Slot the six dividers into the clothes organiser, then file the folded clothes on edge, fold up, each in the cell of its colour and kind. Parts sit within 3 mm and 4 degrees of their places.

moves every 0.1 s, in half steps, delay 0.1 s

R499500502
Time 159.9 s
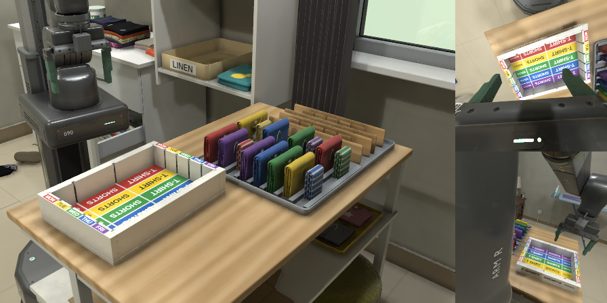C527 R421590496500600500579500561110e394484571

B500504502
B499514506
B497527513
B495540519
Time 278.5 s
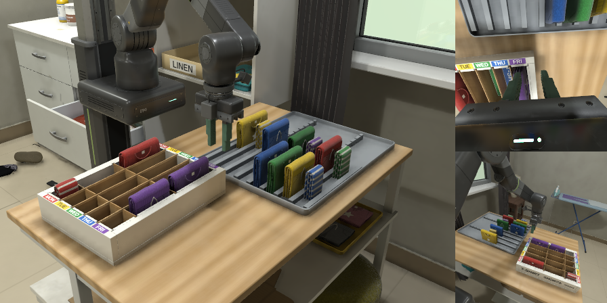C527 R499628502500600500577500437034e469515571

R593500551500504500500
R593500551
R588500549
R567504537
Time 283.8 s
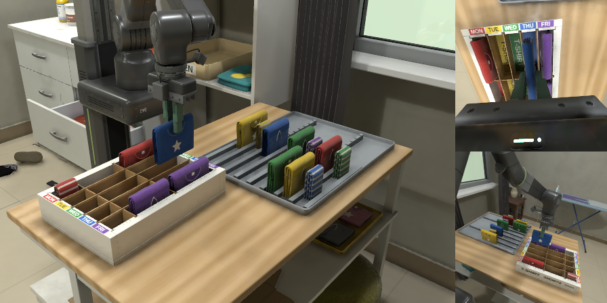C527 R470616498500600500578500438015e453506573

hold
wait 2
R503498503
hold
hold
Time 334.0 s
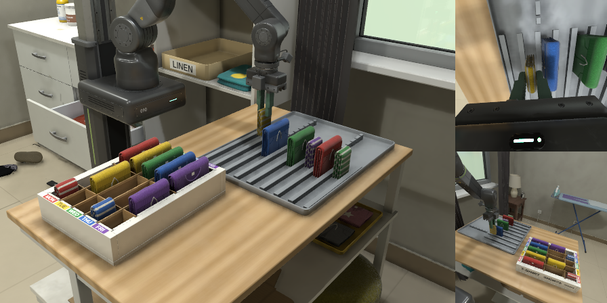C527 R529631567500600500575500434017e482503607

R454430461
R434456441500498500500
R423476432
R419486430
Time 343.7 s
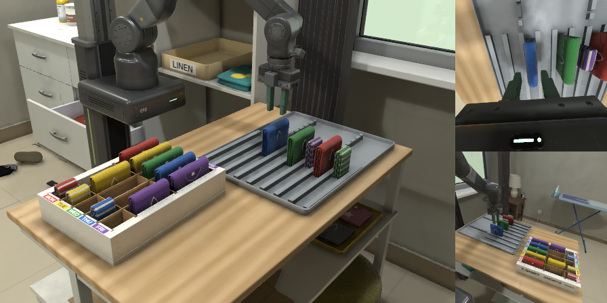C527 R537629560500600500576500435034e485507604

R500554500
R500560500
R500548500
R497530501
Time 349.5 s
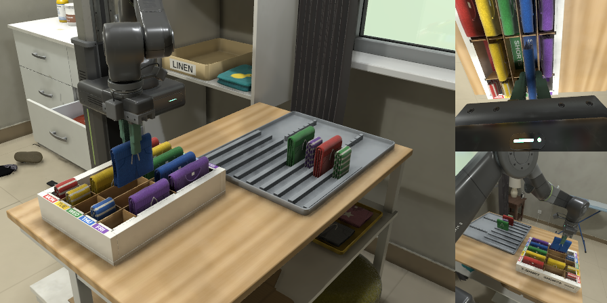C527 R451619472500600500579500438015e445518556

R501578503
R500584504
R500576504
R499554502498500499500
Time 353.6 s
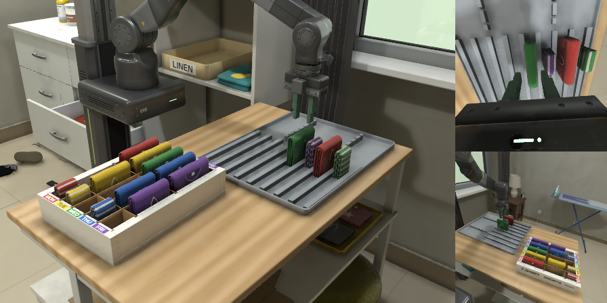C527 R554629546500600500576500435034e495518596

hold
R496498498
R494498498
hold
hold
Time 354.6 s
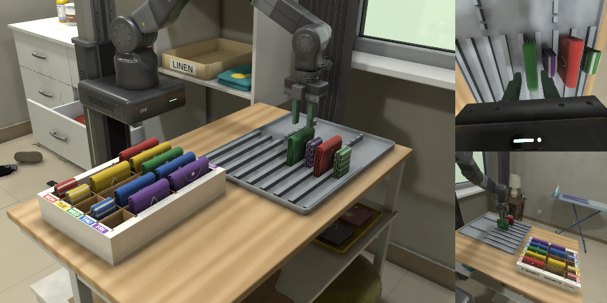C527 R554634545500600500576500435034e496520595

R497550501
R497532501
R499514502
hold
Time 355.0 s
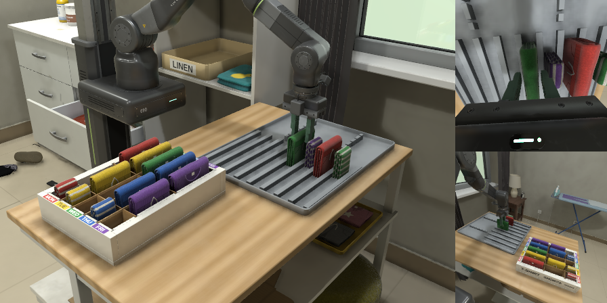C527 R553644545500600500576500435034e500526593

hold
R498496499500500500478
hold
hold
hold
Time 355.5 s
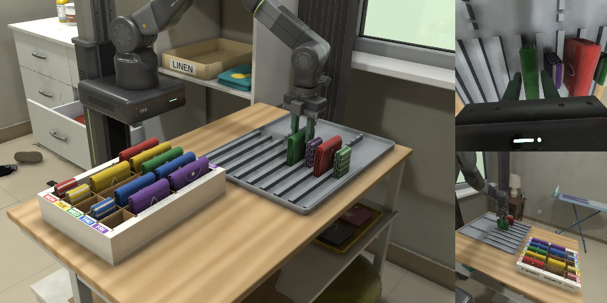C527 R554644545500600500576500435026e500526593

R497500501
hold
hold
R497480501500500500495
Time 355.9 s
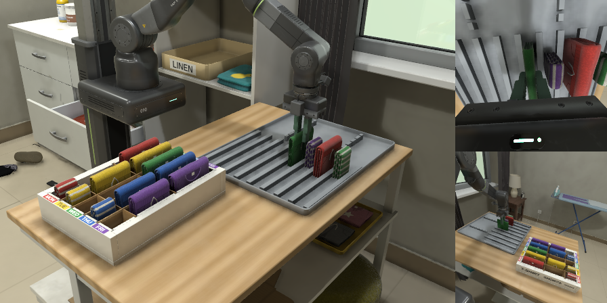C527 R554644545500600500576500435016e500526593

R497456501
R499422502
R496400498
R484396491
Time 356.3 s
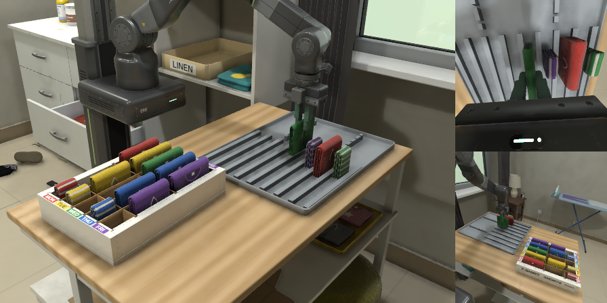C527 R554632545500600500576500435016e497521594

R467406481
R442430468
R417458456
R405478446
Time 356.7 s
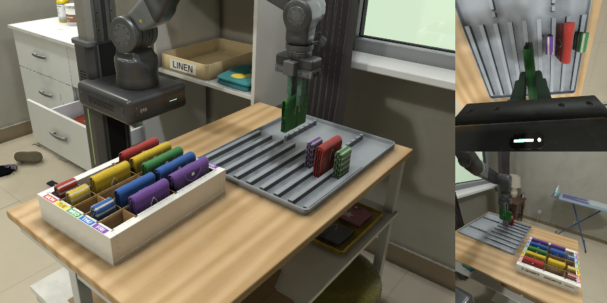C527 R544615540500600500576500435015e487511596

R402488445500498500500
R402494445
R402496445
R404498446
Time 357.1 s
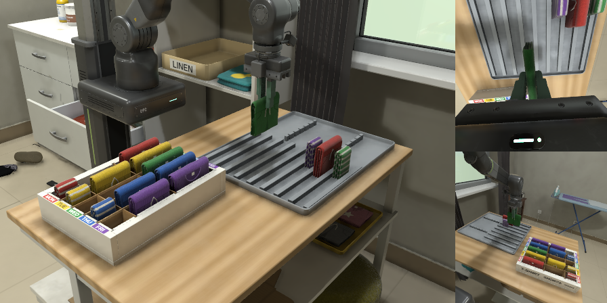C527 R523612527501600500576500435015e476506591

R403498447499498502500
R404498446
R404500446
R403500447
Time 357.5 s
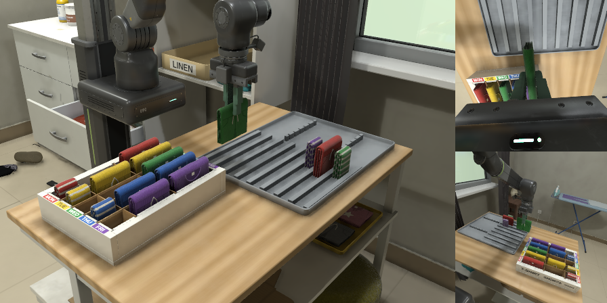C527 R502612515500600500577500436015e467504585

R403498447500498500500
R404498446
R404498446499498502500
R403498447
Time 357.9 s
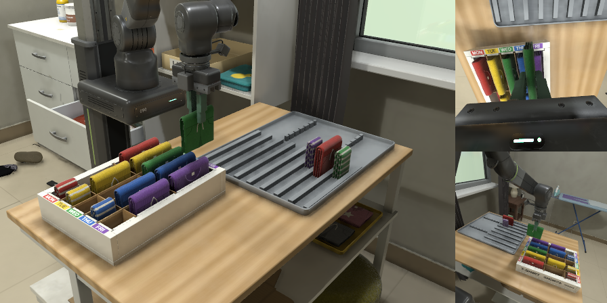C527 R481613502500600501578500437015e458504578

R403498447
R403500447
R405502448
R407504447500498500500
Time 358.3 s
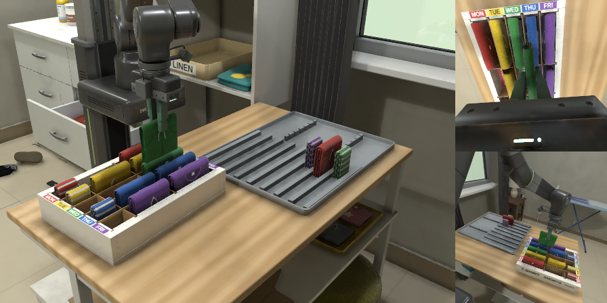C527 R460613490500600500578500437015e449507570

R412506451
R431510464
R456512477497500501500
R481508489
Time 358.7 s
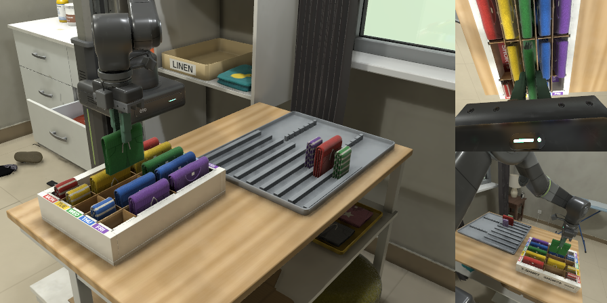C527 R443615480500600501578500438015e441511562

hold
hold
R500498504
R500502504
R501516503
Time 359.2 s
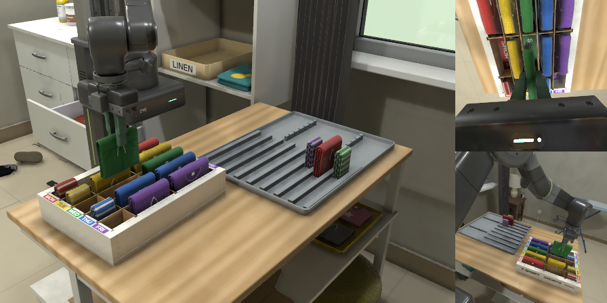C527 R442616479500600500579500438015e440512561

R501536503
R501560503
R501578503
R501584503
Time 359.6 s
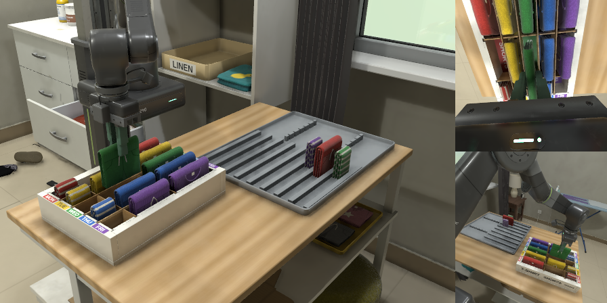C527 R442624479500600500578500438015e441516558

R501576503
R501554503
R498534504500500500519
R498514504
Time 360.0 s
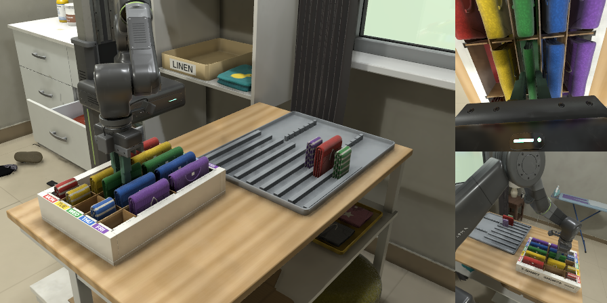C527 R442640479500600500578500438015e442523551

hold
hold
hold
hold
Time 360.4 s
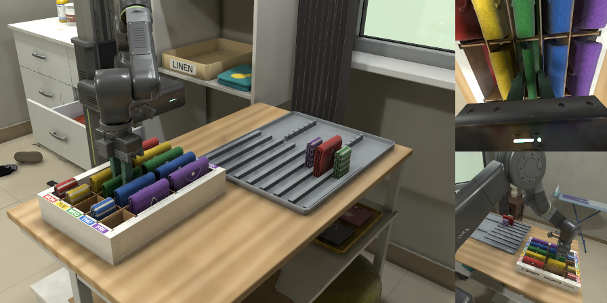C527 R442642479500600500578500438034e443524550

hold
hold
hold
hold
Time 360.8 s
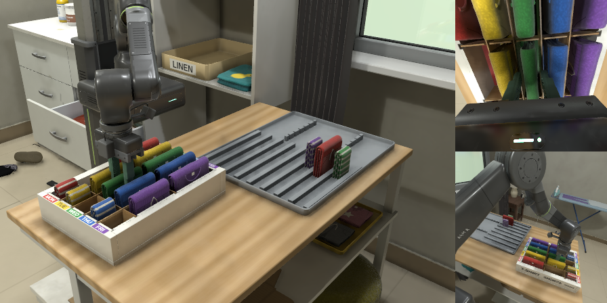C527 R442643479500600500578500438034e443524550

R503498503
hold
R500498504
hold
hold
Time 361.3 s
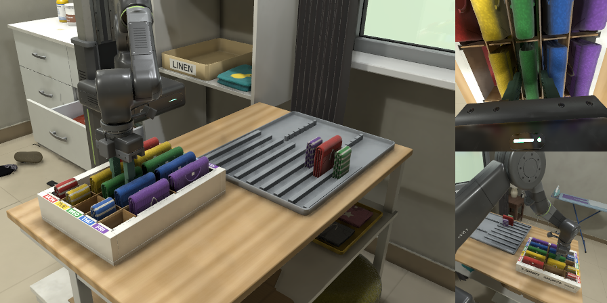C527 R442643480500600500579500438034e443524551

R499478502
R505456504
R528440516
R555440528
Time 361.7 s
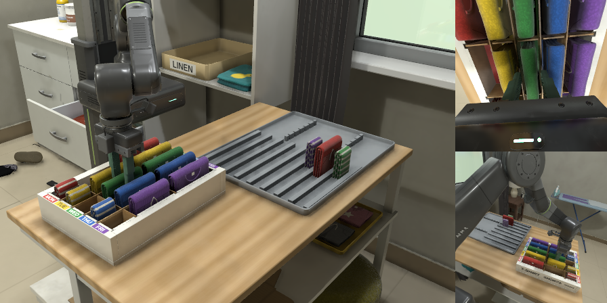C527 R442638480500600500578500438034e442522553

R579454538
R591474546500502500500
R596488550
R598494551
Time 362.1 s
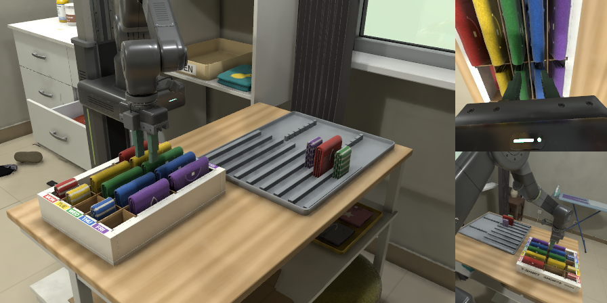C527 R458629487500600500578500438034e449514561

R599496549
R599498549
R598498551500502500500
R600498551
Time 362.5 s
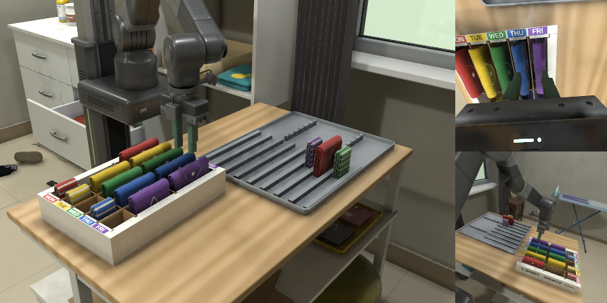C527 R480628498499600500578500437034e460512568

R598498551
R599498549501502498500
R599498549
R599498549
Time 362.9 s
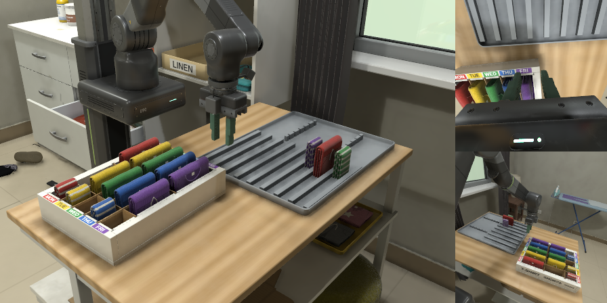C527 R501628509499600500577501436034e470512575

R599498549
R599498549
R596498550500502500500
R597500548
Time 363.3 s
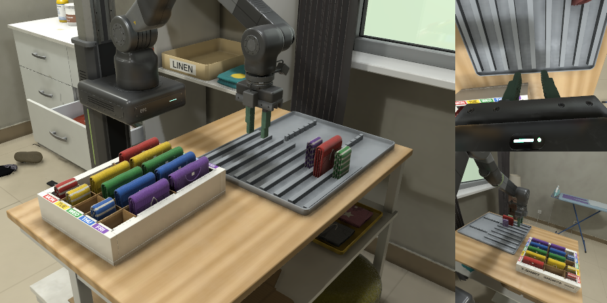C527 R523628519499600500577501436034e481515581

R597500548
R597500548499502497500
R597500548
R591500546
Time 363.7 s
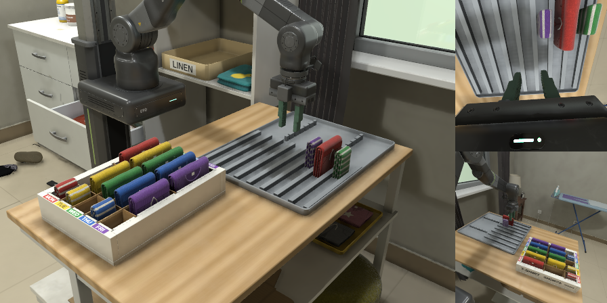C527 R545628530499600500576500435034e491520587

R569504536
R546506524
R521502511
hold
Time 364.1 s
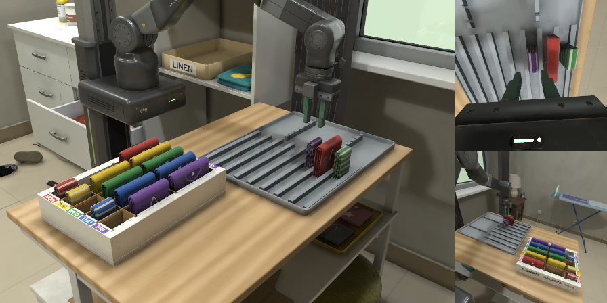C527 R561629538500600500576500434034e499526592

hold
hold
hold
hold
R496500498
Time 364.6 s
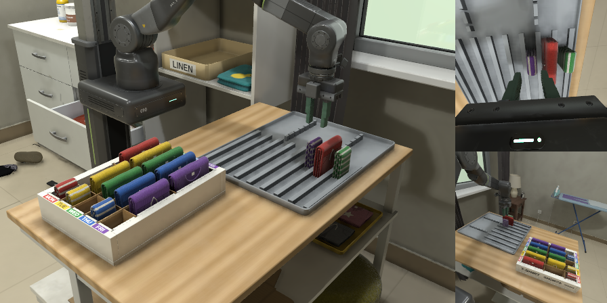C527 R562629538500600500576500435034e500526592

hold
hold
hold
R500516500
R500536500
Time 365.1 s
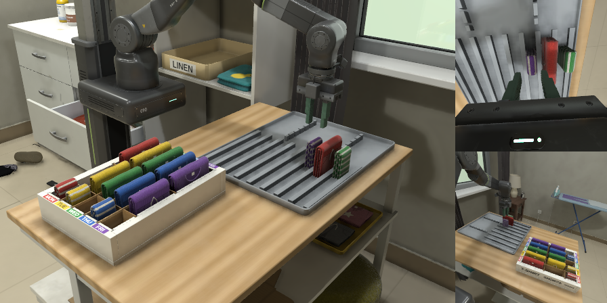C527 R561629538500600500576500435034e500526592

R500556500
R500564500
R498554499
R497532501
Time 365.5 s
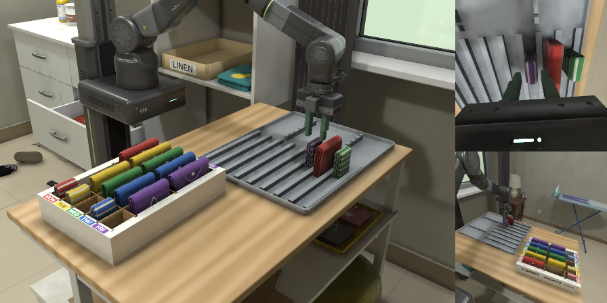C527 R562641538500600500576500435034e503532590

R497512501
hold
hold
R498498499500500500481
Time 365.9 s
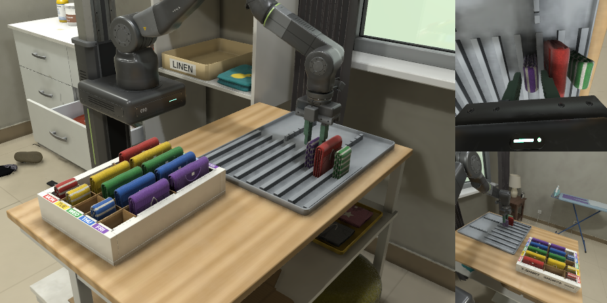C527 R562645538500600500576500435034e504534589

hold
hold
hold
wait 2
R499500502
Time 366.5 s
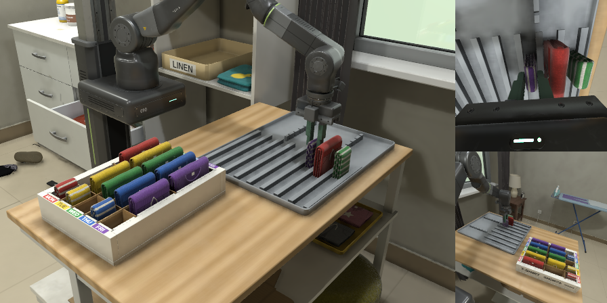C527 R562645538500600500576500435019e504534589

hold
hold
R497480501
R497458501
R498426499
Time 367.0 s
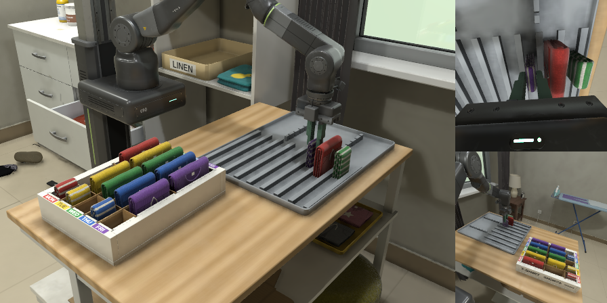C527 R562644538500600500576500435017e504533589

R498404499
R490398493
R475406483
R450428463
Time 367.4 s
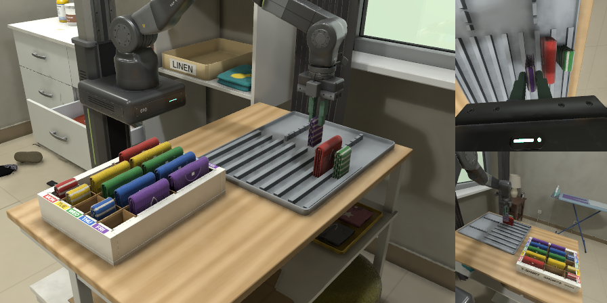C527 R561626537500600500576500435017e499525592

R427454447
R416476438
R414486437500498500500
R414492437
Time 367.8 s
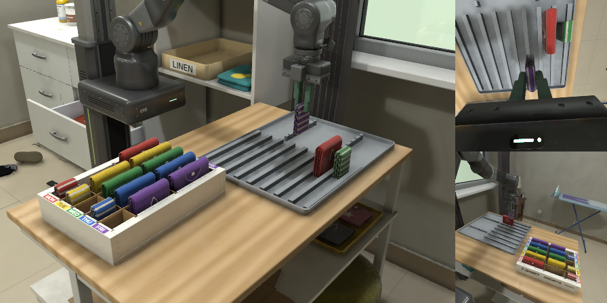C527 R547614527500600500576500434017e489517588

R412496436
R412498436
R412500436
R414498437499498502500
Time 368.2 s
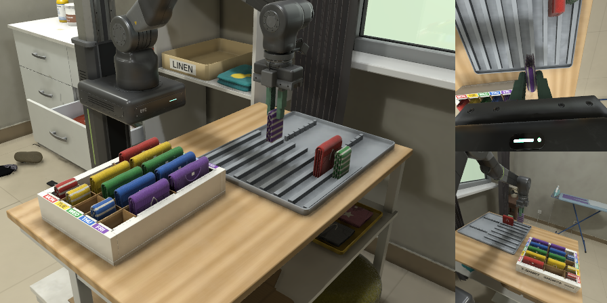C527 R529614512500600500576500435017e480515581

R414498437
R414498437
R414498437500500500500
R413498439500498500500
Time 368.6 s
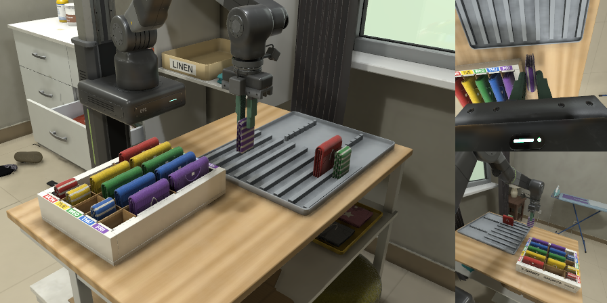C527 R510614498500600500577500436017e472515573

R414500437
R414498437
R413498439
R413498439
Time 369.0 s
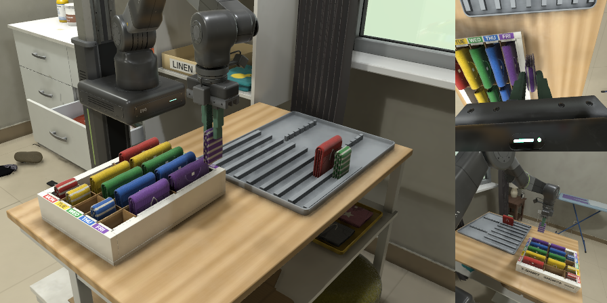C527 R491614483500600500577500437017e464518564

R416498438500498500500
R416498438
R416498438
R415500440
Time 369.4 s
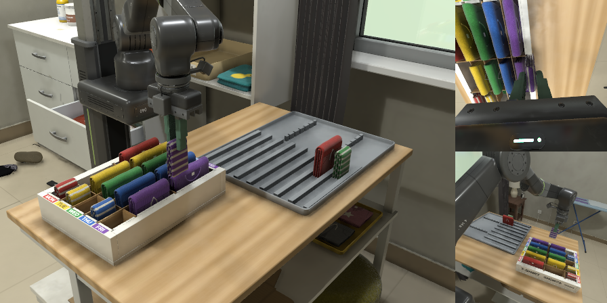C527 R473614469500600501578500437017e455524555

R415502440
R416504438497498501500
R420506442
R439510459
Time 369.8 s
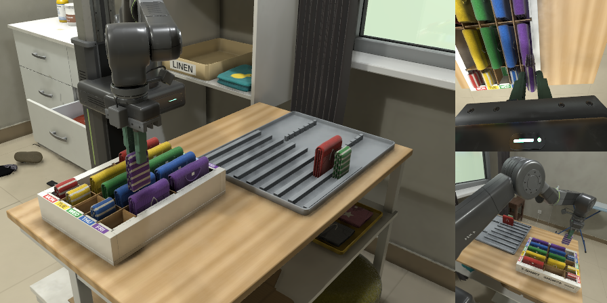C527 R454614454500600500578500438017e447534545

R463512475
R483508488
hold
hold
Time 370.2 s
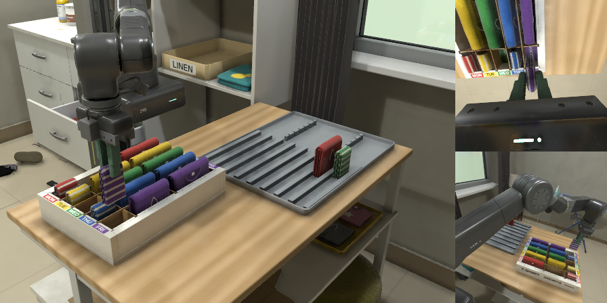C527 R445617447500600500579500438017e443542539

hold
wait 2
R502496505
hold
hold
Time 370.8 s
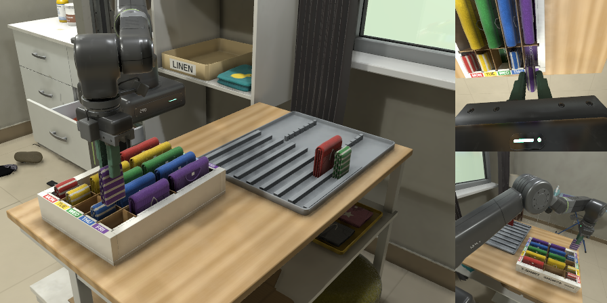C527 R445617447500600500579500438017e443542539

hold
R501516503
R501538503
R501564503
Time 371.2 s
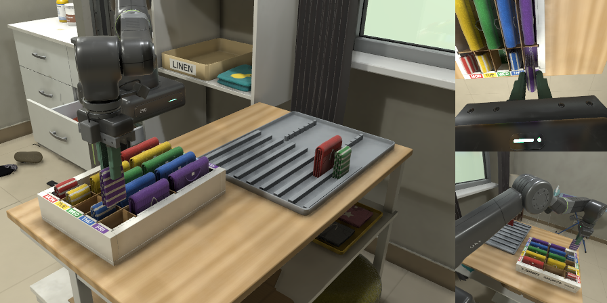C527 R445620448500600500579500438017e443542539

R501580503
R500584504
R500576504
R499554502
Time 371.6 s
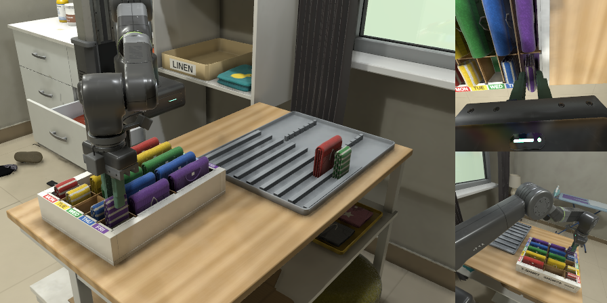C527 R445637448500600500579500438017e444548537

R499534502500500500516
R499512502
hold
hold
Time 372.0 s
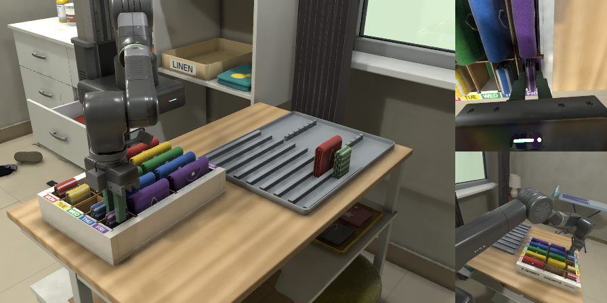C527 R445643448500600500579500438017e444553535

hold
hold
hold
hold
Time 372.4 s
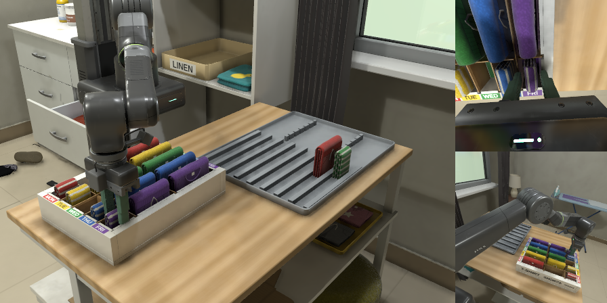C527 R445644448500600500579500438033e444553535

hold
hold
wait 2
R501480503
R504460506
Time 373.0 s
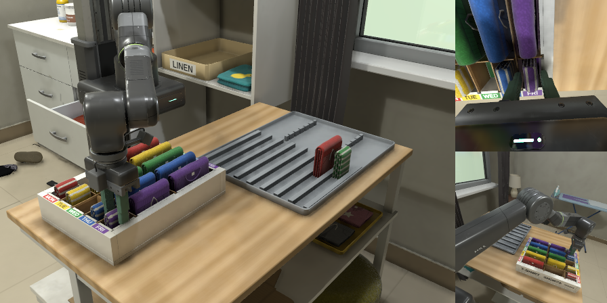C527 R445643448500600500579500438033e444553535

R520440515
R538432527
R564446545
R579468555
